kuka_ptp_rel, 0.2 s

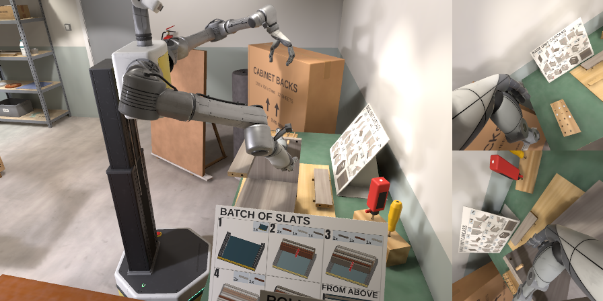R joints 51 95 -67 110 143 -28 84, 593 -364 1011, 29 96 -7, 40 -18 -90, 104, tips 9 -10 133, 24 109 136, 6 112 136, -11 112 131. L joints 78 73 -55 110 84 -81 46, 653 288 1168, -17 0 -99, -97 17 17, 67, tips 12 -9 134, 24 -93 136, 6 -93 135, -11 -94 131. Torso joints 856. Base. Camera 402 -1367 1509, -2 89 -45, 100 1 -3

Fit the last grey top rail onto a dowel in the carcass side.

R: PTP_REL {A1 2.87, A2 -0.09, A3 0.09, A4 -0.28, A5 -5.37, A6 -4.05, A7 -0.56}
R: GRIP(103.4)
L: GRIP(67.5)
